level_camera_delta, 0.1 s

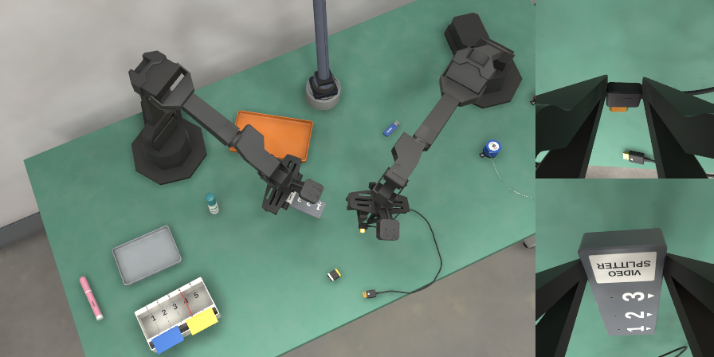R -5 1437 588, 24 97 3, 43 -13 89, 45. L 180 1442 519, -25 95 -16, 97 26 1, 22. Camera 1517, -4 91 41, 100 5 0

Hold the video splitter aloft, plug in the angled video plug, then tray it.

R504492485515497495490 L493476496510503522490
